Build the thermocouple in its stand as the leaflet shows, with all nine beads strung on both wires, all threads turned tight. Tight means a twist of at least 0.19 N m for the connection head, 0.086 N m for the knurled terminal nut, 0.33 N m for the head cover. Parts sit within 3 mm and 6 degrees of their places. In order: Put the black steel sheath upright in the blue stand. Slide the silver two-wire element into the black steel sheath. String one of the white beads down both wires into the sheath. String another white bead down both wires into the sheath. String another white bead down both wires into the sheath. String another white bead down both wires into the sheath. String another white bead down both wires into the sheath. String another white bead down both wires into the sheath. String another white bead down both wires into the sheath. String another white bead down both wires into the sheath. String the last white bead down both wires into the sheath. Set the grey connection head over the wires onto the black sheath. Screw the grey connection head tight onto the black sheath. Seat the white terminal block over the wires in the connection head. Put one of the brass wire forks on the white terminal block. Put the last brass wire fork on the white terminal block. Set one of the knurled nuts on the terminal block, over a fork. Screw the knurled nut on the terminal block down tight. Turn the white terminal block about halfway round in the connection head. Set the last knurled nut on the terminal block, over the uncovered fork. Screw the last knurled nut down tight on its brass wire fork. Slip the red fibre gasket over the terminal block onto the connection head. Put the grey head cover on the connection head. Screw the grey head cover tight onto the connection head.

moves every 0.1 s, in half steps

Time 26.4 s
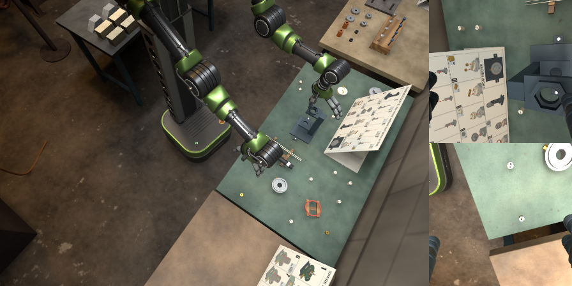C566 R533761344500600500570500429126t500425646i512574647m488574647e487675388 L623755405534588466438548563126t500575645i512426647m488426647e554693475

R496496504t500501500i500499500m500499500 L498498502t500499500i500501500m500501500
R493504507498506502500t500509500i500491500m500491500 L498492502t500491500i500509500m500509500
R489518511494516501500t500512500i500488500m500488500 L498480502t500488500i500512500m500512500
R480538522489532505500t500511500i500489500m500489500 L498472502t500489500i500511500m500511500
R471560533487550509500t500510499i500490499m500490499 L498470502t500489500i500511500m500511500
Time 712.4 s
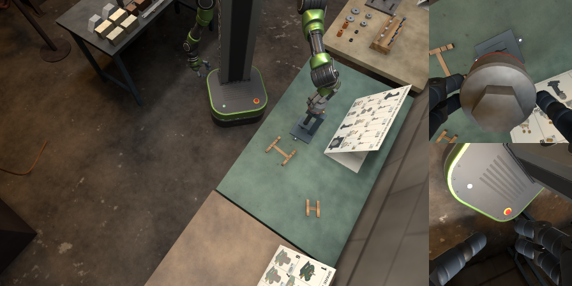C566 R479847535552584514543460581030t500476645i512523647m488523646e486711541 L619753415503600499587498549073t500545646i512455647m488454647e598684494

L497500506502432504500t500495500m500504500
L498502504500484504500t500488499i500509500m500510500
L500502502500534504500t500481497i500515499m500515499
L502498504502584500500t500483498i500513499m500513499
L503496506504620496500i500514499m500514499
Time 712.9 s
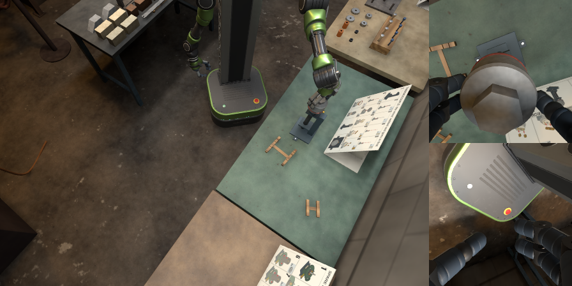C566 R480847535552584514543460581030t500476645i512523647m488523646e486711541 L619753415500600500591500541068t500542645i512457647m488457647e599682492

L504494504503640494500t500487499i500511499m500511499
L504494502501648494500t500490499i500509499m500509499
L504494500499648494500t500491499i500508499m500508499
L504494496497648494500t500492499i500507499m500507499
L502496496496638496500m500507500
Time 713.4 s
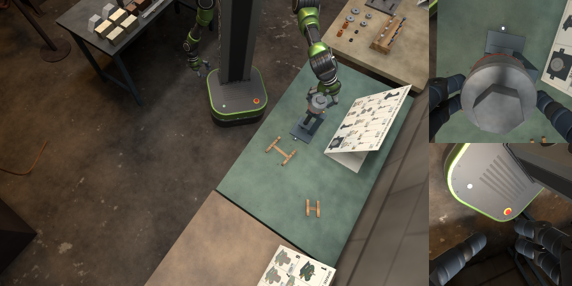C566 R479847535552584514543460581030t500476645i512523647m488523646e486711541 L619753415502600500582498443069t500543645i512456646m488457646e598697510

L500496496496624498500t500494500i500505500m500505500
L498498498498596500500t500498500i500502500m500502500
L498500500500564502500t500501500i500499500m500499500
L498500502502516502500t500502500i500498500m500498500
L500502504502470502500t500504500i500497500m500497500
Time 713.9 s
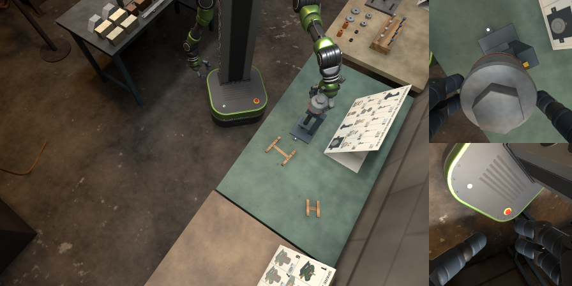C566 R480847535552584514543460581030t500476645i512523647m488523646e486711541 L618753415501600499545499411073t500544645i512454647m488455646e600700517

L502498502498422502500t500505500i500496500m500496500
L504496498494386497500t500505500i500497500m500497500
L506492499492364495500i500499500
L506492503494354495500
L505494507498352496500
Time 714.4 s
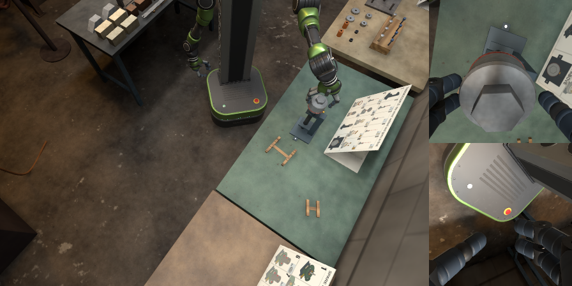C566 R479847535552584514543460581030t500476645i512523647m488523646e486711541 L619753415502600498597498474081t500550645i512451647m488452646e598696509

L503494510500352496500t500495500i500504500m500505500
L501496512502358498500i500505500
L499496512504372500500t500495500i500505500m500505500
L497498508502400504500t500499500i500501500m500501500
L498500504501432506500t500495500i500504500m500505500
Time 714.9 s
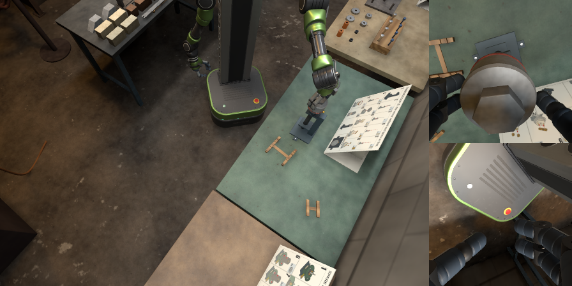C566 R479847535552584514543460581030t500476645i512523647m488523646e486711541 L619753416502600500580498559073t500545645i512455647m488455646e599680491

L498502502500484504500t500487499i500510500m500510500
L500500502502534502500t500480497i500516499m500517499
L502498504502584500500t500483498i500513499m500515499
L503494506502620496500i500513499
L506494505503638494500t500488499i500510499m500511499
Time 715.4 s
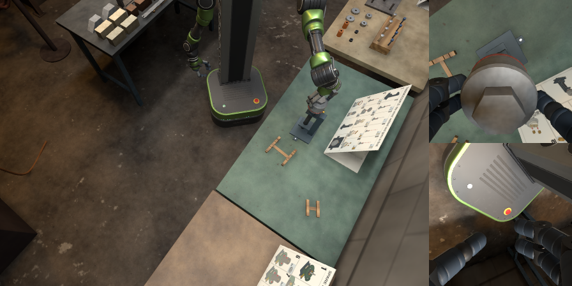C566 R480847535552584514543460581030t500476645i512523647m488523646e486711541 L619754415501600500597499522068t500542645i512457647m488456647e598685495

L506494503501646494500t500491499i500508499m500509499
L504494498499648494500t500492500i500506500m500508500
L504494496497648494500t500493500i500505500m500507500
L503494494496638496500t500494500
L501496494496624498500t500495500i500504500m500505500
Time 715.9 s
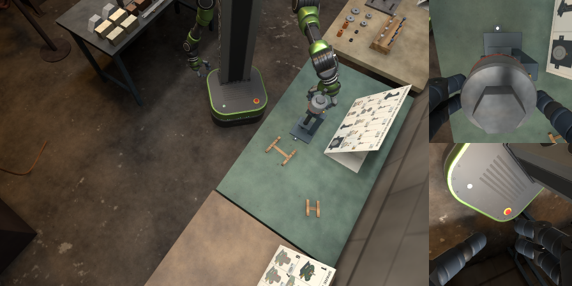C566 R479847535552584514543460581030t500476645i512523647m488523646e486711541 L619753415502600499569498428069t500543646i512457647m488456647e598698513

L498498496498594502500t500498500i500502500m500502500
L498500500500562504500t500501500i500499500m500499500
L498500502502516504500t500503500i500498500m500498500
L498500504500472502500t500504500i500498500m500497500
L500498502498422500500t500505500i500496500m500496500
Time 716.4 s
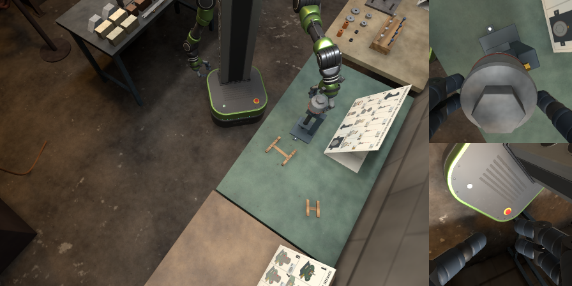C566 R480847535552584514543460581030t500476645i512523647m488523646e486711541 L619754415500600499548499412074t500545646i512454647m488453647e600700516

L504496500494386497500t500505500m500497500
L506494499494362495500i500498500m500499500
L506494503494354495500
L505494507498352496500
L503494510500352496500t500496500i500503500m500504500
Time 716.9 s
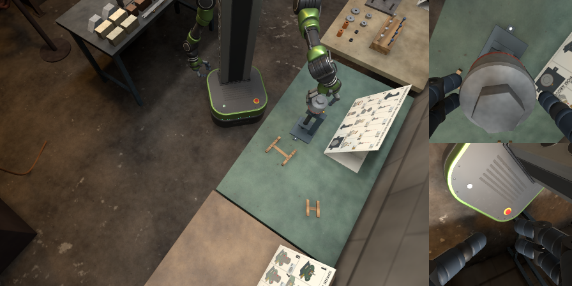C566 R479847535552584514543460581030t500476645i512523647m488523646e486711541 L619754415502600498600498495081t500550646i512452647m488451647e597693505

L501494510502360498500i500504500m500505500
L499496512504372500500t500496500i500504500m500505500
L497498508502398504500t500495500i500504500m500505500
L498502504499428506500t500499500i500500499m500501500
L498502502499458506500t500494500i500504500m500505500
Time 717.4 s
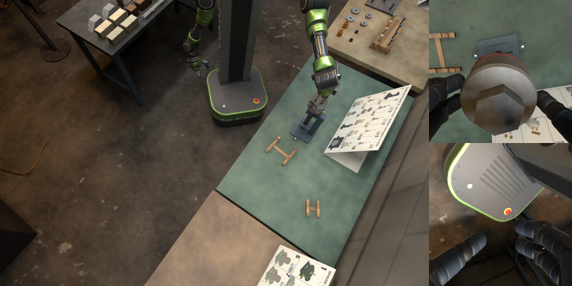C566 R479847535552584514543460581030t500476645i512523647m488523646e486711541 L619754415502600500578499563072t500544646i512455647m488455647e599678489

Lt500487498i500510499m500510499
Lt500480497i500515499m500516499
Lt500482497i500513499m500514499
Lt500484498i500513499m500514499
Lt500488498i500510499m500511499
L498496502500514500500t500491500i500507500m500508500
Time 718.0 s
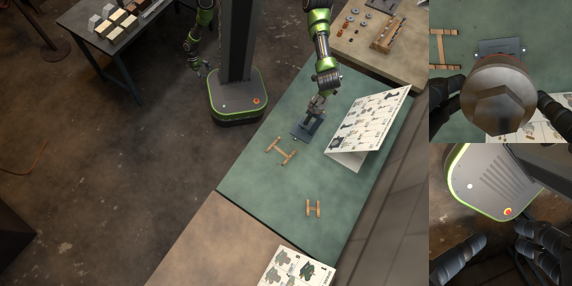C566 R480847535552584514543460581030t500476645i512523647m488523646e486711541 L619754415500600500572500570068t500542645i512457646m488457647e600675487

L500494504500538498500t500493500i500506500m500507500
L501494506502572498500t500493500i500505500m500506500
L503492506502604496500
L503492506503626494500t500491499i500507499m500508499
L504492504501638494500t500490499
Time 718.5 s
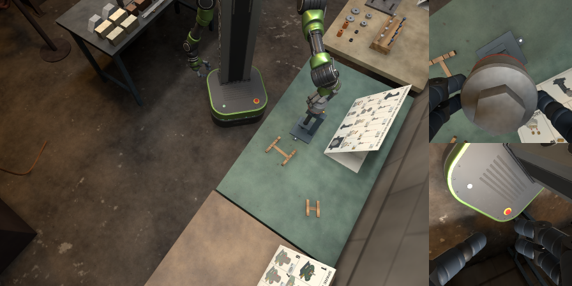C566 R480847535552584514543460581030t500476645i512523647m488523646e486711541 L619754415501600501594499533069t500543645i512457647m488457647e598687497

L504492500501642494500
L504492496498644496500i500507500
L503492494496638496500t500491499i500506500
L501494494496628498500m500507500
L500496496496606500500t500496500i500503500m500504500
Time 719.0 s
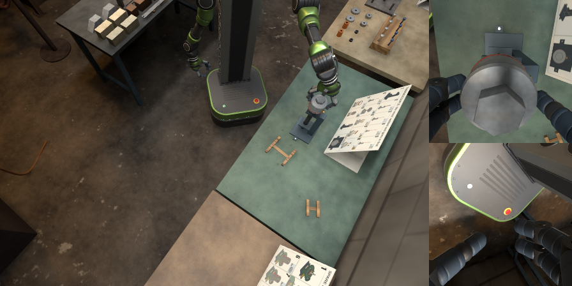C566 R480847535552584514543460581030t500476645i512523647m488523646e486711541 L619754415502600500573498432069t500543645i512457647m488457646e598699513

L498498500500578504500t500501500i500501500m500501500
L498498502500538504500t500502500i500499500m500499500
L498498502500494502500t500503500i500498500m500498500
L500498502500448502500t500504500i500496500m500496500
L502496500496404500500t500505500i500496500m500496500
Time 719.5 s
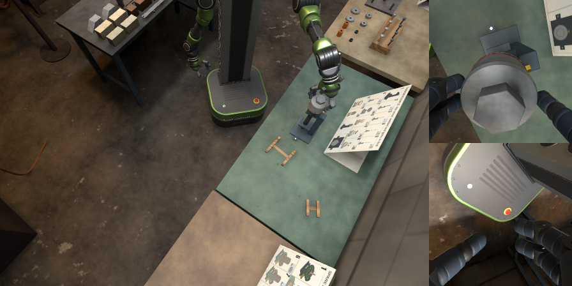C566 R480847535552584514543460581030t500476645i512523647m488523646e486711541 L618754415500600499557499418075t500546645i512454647m488454647e600700516

L504496500494376497500m500497500
L504494502494362495500t500502500
L506494505499358494500
L503494508500356496500
L503496510502360498500t500495500i500505500m500505500
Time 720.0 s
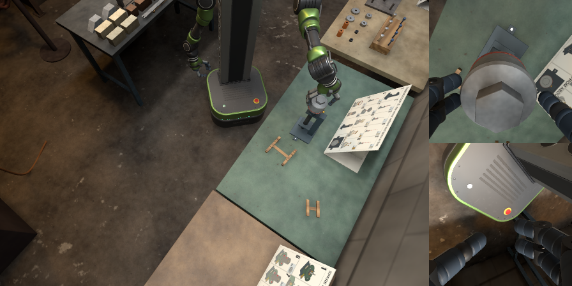C566 R479847535552584514543460581030t500476645i512523647m488523646e486711541 L619753415502600498599498487081t500550645i512451647m488451647e597691502

L501496512502368500500
L499498510502390502500t500495500m500505500
L497498506502418504500t500499500i500501500m500501500
L498500504502460504500t500495500i500504500m500504500
L498500502502510504500t500487499i500510500m500510500
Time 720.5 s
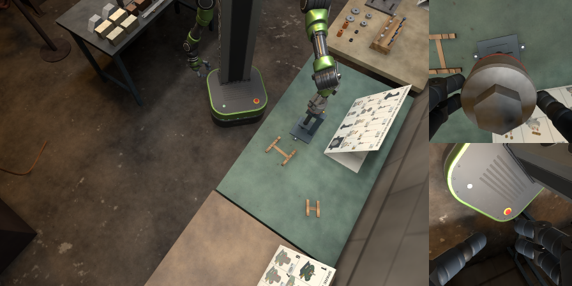C566 R479847535552584514543460581030t500476645i512523647m488523646e486711541 L618753416501600500577499564072t500544645i512455647m488455647e599678488

L500500502502560502500t500479497i500516499m500517499
L504496504502600498500t500482497i500514498m500515498
L504494504502626496500
L504494502501638494500t500487499i500510499m500511499
L504494500499642494500t500490499i500508499m500509499
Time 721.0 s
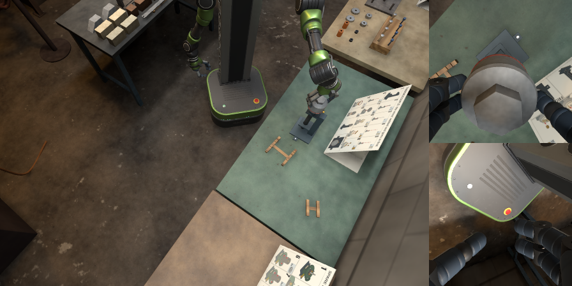C566 R480847535552584514543460581030t500476645i512523647m488523646e486711541 L619754415501600501599499514068t500542645i512458647m488457646e597690500

L504494498497644494500t500493500i500506500m500507500
L502494496496638496500t500494500i500505500m500506500
L501496494496628498500i500505500
L500498496498606500500t500497500i500503500m500503500
L498500498500578502500t500499500i500501500m500501500
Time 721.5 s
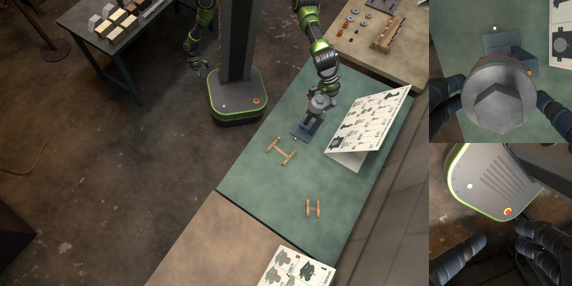C566 R480847535552584514543460581030t500476645i512523647m488523646e486711541 L619754415502600499567498426069t500543646i512457647m488456647e599700515

L498502502502536502500t500502500i500499500m500499500
L498502504502494502500t500503500i500498500m500498500
L500500504500448502500t500504500i500497500m500496500
L502496500496406500500t500506500i500496500m500495500
L506494501494376497500t500504500i500497500m500498500
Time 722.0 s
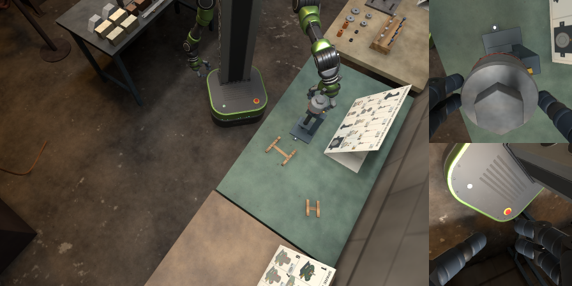C566 R480847535552584514543460581030t500476645i512523647m488523646e486711541 L618754415500600500568500427078t500547646i512453647m488452647e599699514

L506494503494362495500
L506494505496358496500
L503494508500356496500
L501494510502360498500t500495500i500504500m500505500
L501494512504368498500
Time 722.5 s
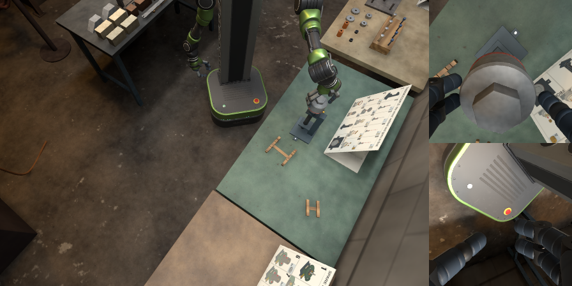C566 R479847535552584514543460581030t500476645i512523647m488523646e486711541 L619753415502600499598498518080t500549646i512452647m488452647e597688499

L499498510504390500500i500504500m500505500
L498500504502418504500t500496500i500505500m500501500
L496502502499448506500t500496500i500503500m500504500
L498500502500472504500t500488499i500509500m500510500
Lt500481497i500514499m500516499
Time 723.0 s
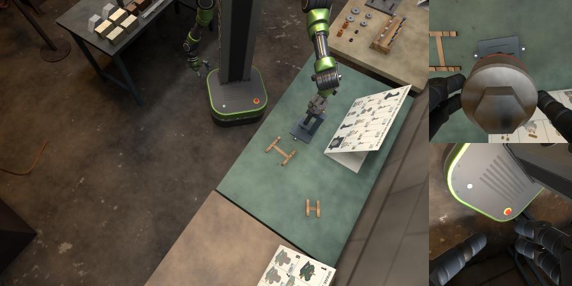C566 R479847535552584514543460581030t500476645i512523647m488523646e486711541 L618754415501600500574499567071t500544646i512456647m488456647e600676487

Lt500482497m500514499
hold
Lt500487499i500511499m500511499
Lt500490499i500509499m500509499
Lt500492499i500507499m500508499
L500498502498508500500t500487499i500511499m500511499
L500498504498522500500t500482498i500514499m500514499
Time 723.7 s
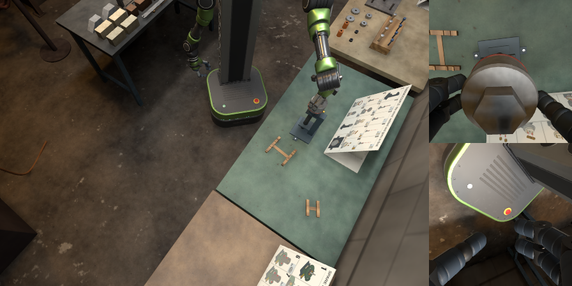C566 R480847535552584514543460581030t500476645i512523647m488523646e486711541 L618754415500600500573500568069t500543645i512457647m488457646e600675487

L500498504500544500500
L502498504500566498500
L502498504500576498500
L500498502500574500500
L498500502500556500500
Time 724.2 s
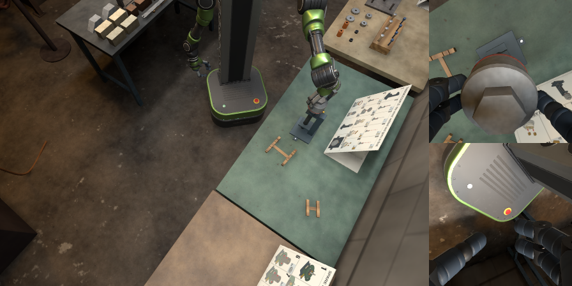C566 R480847535552584514543460581030t500476645i512523647m488523646e486711541 L619754415501600500592499538068t500542645i512457647m488457647e598685495

L498500500498534500500
hold
hold
L498500502500506500500
hold
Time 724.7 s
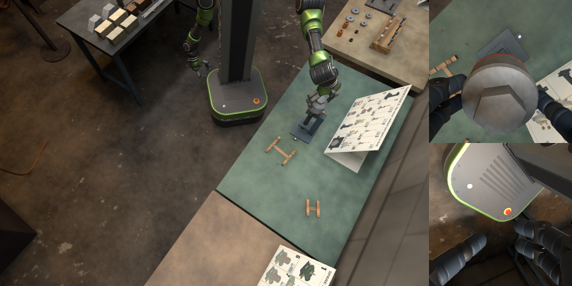C566 R480847535552584514543460581030t500476645i512523647m488523646e486711541 L619754415501600499598500521068t500543645i512458647m488457647e598687498

hold
Lt500486498i500510499m500511499
Lt500495500i500503500m500504500
Lt500501500i500499500m500499500
Lt500502500i500497500m500498500
Lt500503500i500496500m500496500
Lt500503500i500495500m500495500
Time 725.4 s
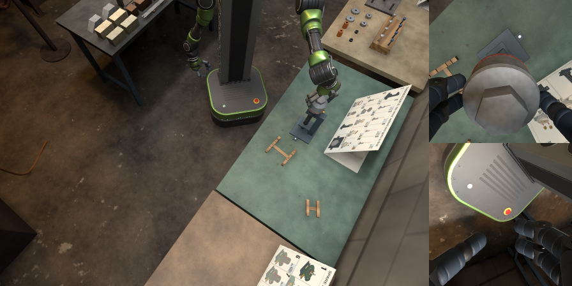C566 R479847535552584514543460581030t500476645i512523647m488523646e486711541 L618754415500600500598500519075t500547645i512455647m488455647e598687498

Lt500504500m500496500
Li500497500
hold
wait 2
L502484502
L502466502
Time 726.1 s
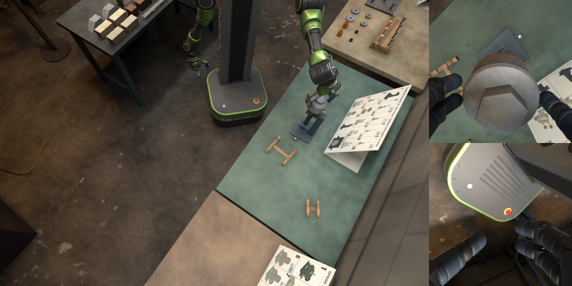C566 R479847535552584514543460581030t500476645i512523647m488523646e486711541 L618753415500600500598500519081t500550645i512452647m488452647e597688498

L502442502
L500422502
L500410504
L500410504
L500424502
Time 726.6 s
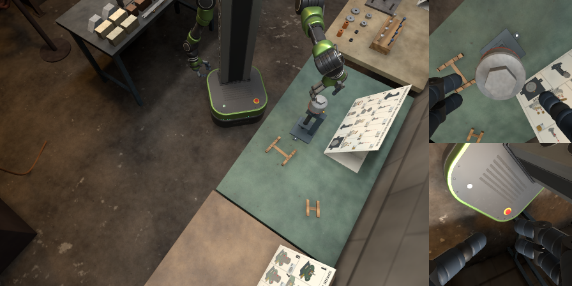C566 R480847535552584514543460581030t500476645i512523647m488523646e486711541 L618737415501600499598500519081t500550645i512452647m488452647e598688499

L500444502
L500466502
hold
hold
hold
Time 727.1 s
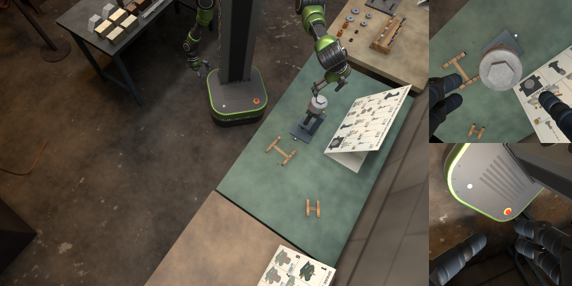C566 R479847535552584514543460581030t500476645i512523647m488523646e486711541 L618732415500600500598500519081t500550645i512452647m488452647e598687498

hold
hold
hold
hold
hold
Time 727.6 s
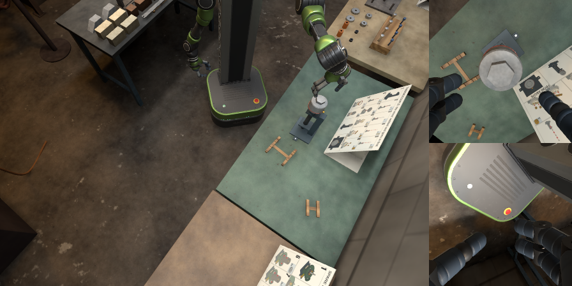C566 R479847535552584514543460581030t500476645i512523647m488523646e486711541 L618732415500600500598500519081t500550645i512452647m488452647e598687498

hold
hold
hold
hold
hold
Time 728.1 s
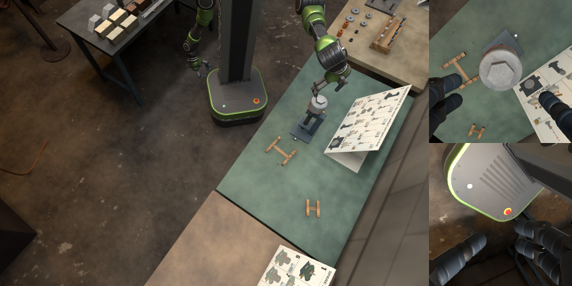C566 R480847535552584514543460581030t500476645i512523647m488523646e486711541 L618732415500600500598500519081t500550645i512452647m488452647e598687498

done
